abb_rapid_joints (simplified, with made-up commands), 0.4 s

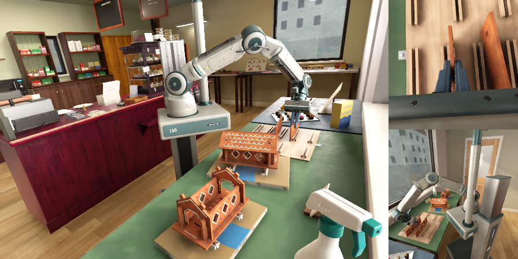R joints -64 61 27 80 129 -78 156, 253 505 59, 40 -41 -82, -72 -70 0, 5. Torso joints 494. Base. Camera 1108 -105 431, -93 14 -34, 18 98 -10
MoveAbsJ [-64.0,60.8,26.6,80.1,128.8,-78.0,156.2], v10, fine, tool0;
g_MoveTo 5.3;
Set_torso [494.3];
Set_base [0.0,0.0,0.0];

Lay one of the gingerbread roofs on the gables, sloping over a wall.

MoveAbsJ [-60.3,55.1,29.5,83.3,130.0,-81.3,153.0], v150, fine, tool0;
g_MoveTo 6.4;
Set_base [0.1,0.0,0.0];
